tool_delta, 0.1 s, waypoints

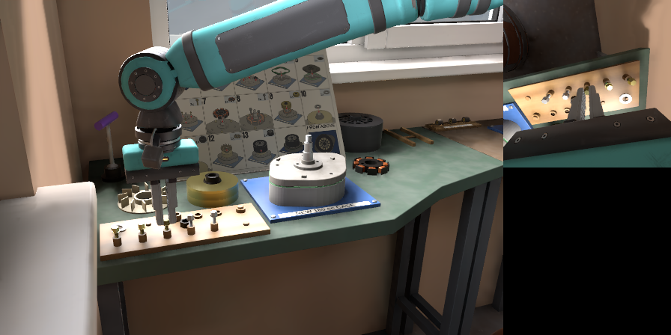R -142 346 674, 0 100 0, -95 0 -30, 9. Base. Camera 396, 0 36 93, 100 1 0

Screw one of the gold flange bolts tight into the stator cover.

R493487470500500481491 B501500500
